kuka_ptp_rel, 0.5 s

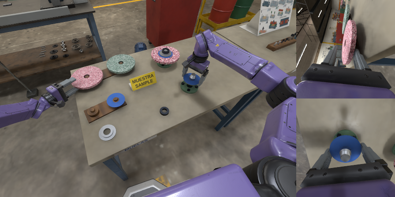R joints 87 62 94 82 52 111 -134, 556 -401 66, 0 0 -100, 88 47 0, 91. L joints 101 26 18 63 105 -65 -36, 717 210 47, 65 -75 -12, -8 9 -99, 52. Torso joints 712. Base. Head -17 52. Camera 122 -22 570, 58 -18 -79, -29 -96 0

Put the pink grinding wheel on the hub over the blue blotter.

R: PTP_REL {A1 -0.12, A2 0.09, A3 -0.05, A4 0.05, A5 0.10, A6 -0.22, A7 0.08}
R: GRIP(82.9)
L: PTP_REL {A1 -0.18, A2 -0.17, A3 0.14, A4 -0.36, A5 -0.10, A6 0.11, A7 0.18}
L: GRIP(11.5)
